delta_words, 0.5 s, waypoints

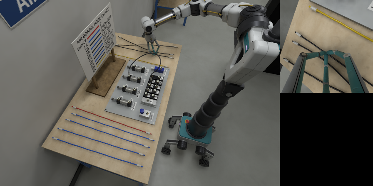R 128 976 1087, 29 95 -9, -91 30 29, 2, tips 0 -8 200, 7 3 201, -6 2 201. Base. Camera 1841, 0 83 56, 100 1 0

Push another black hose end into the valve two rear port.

R right 8 down 2 near 3 tipaway 0 close 2t500508497i488494495m513494495 B500500500
